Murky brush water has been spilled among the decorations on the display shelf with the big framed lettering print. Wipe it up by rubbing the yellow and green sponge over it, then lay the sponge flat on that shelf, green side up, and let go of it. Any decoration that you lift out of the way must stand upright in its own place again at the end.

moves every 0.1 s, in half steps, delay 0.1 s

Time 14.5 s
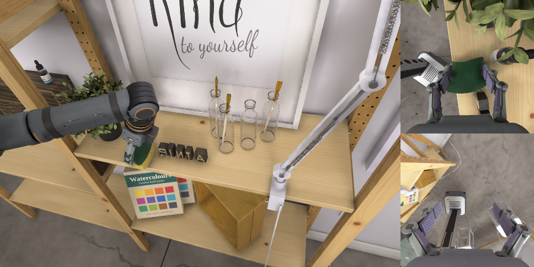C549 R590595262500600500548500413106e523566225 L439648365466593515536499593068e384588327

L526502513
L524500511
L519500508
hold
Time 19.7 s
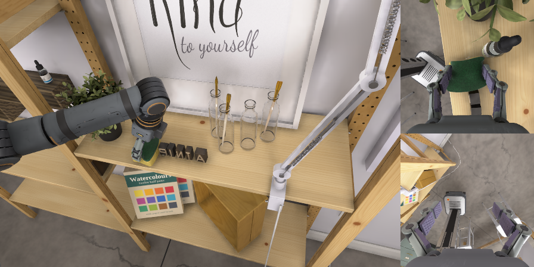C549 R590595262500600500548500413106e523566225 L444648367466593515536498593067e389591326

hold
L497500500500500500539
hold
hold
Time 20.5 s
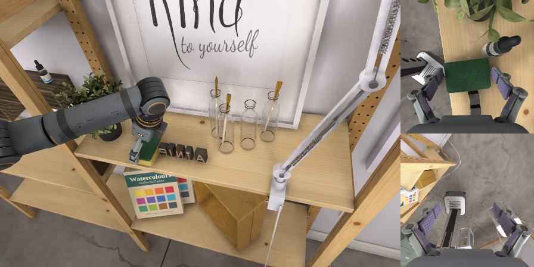C549 R590595263500600500548500413106e523566225 L443648367465593515536499593106e389591325

L499490493
L500480490
L510458490498504491500
L522436492494506479500
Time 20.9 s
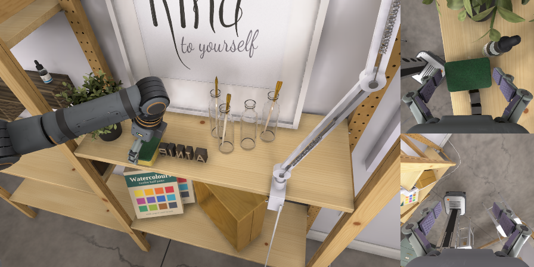C549 R590595263500600500548500413106e523566225 L444646366466593515536499593106e387590327

L539414491494508474500
L553398493497508474500
L562394493507506476500
L563398495519502479500
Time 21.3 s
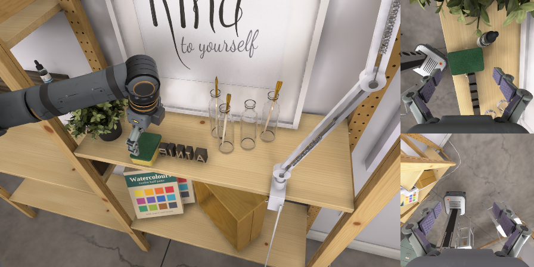C549 R589595263500600500548500413106e523566225 L451631365481597514541494591106e383577339

L546426493519500485500
L525460495
hold
L497496500
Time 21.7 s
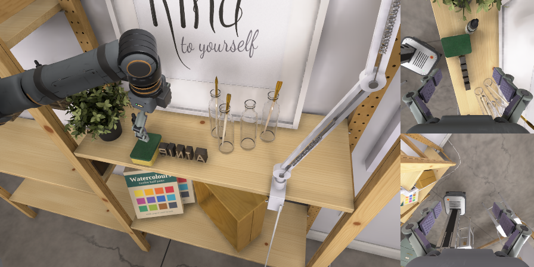C549 R590595262500600500548500413106e523566225 L459620365489597523540483590106e386578340

hold
hold
hold
hold
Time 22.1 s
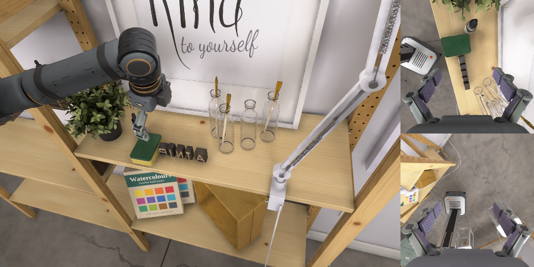C549 R590595263500600500548500413106e523566225 L459620365489597523540483590106e386578340

hold
hold
hold
hold
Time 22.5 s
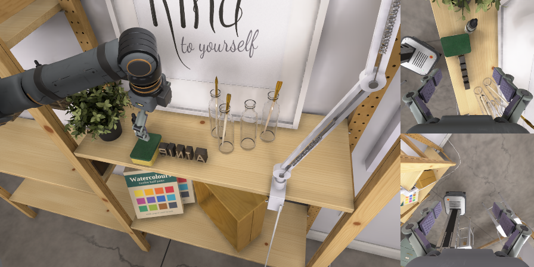C549 R590595263500600500548500413106e523566225 L459619365489597523540483590106e386578340

hold
hold
hold
hold
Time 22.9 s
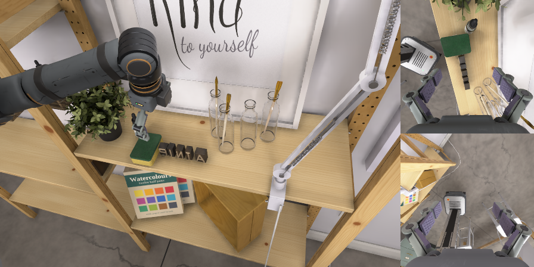C549 R590595263500600500548500413106e523566225 L459620365489597523540483590106e386578340

hold
hold
hold
hold
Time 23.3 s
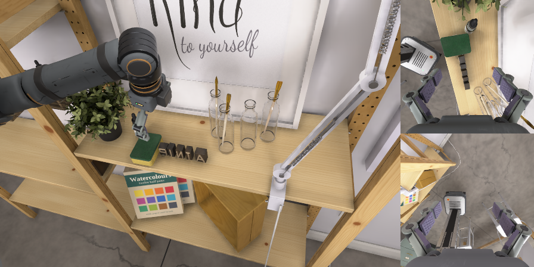C549 R590595263500600500548500413106e523566225 L459620365489597523540483590106e386578340

done
